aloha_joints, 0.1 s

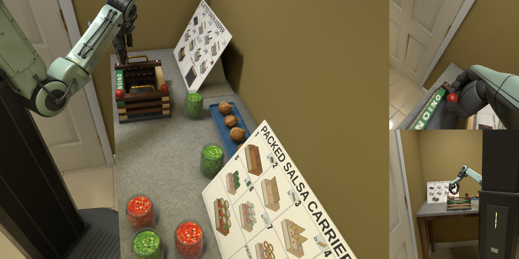R joints -81 6 113 27 -94 -42, 47 468 184, 1 -1 -100, -65 76 -2, 19, tips 20 37 148, 31 76 150, 8 75 150, -13 51 68. Torso joints 828. Base. Camera 674 -303 711, -28 68 -68, 91 40 2
[-1.421, 0.103, 1.981, 0.463, -1.634, -0.726, 0.16, 0.020, 0.037, 0.148, 0.031, 0.076, 0.150, 0.008, 0.075, 0.150, -0.013, 0.051, 0.068, 0.828, 0.000, 0.000, 0.000]

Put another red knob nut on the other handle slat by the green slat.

[-1.515, 0.148, 1.880, 0.451, -1.559, -0.718, 0.03, 0.021, 0.048, 0.145, 0.030, 0.070, 0.148, 0.008, 0.070, 0.148, -0.013, 0.051, 0.067, 0.828, 0.000, 0.000, 0.000]
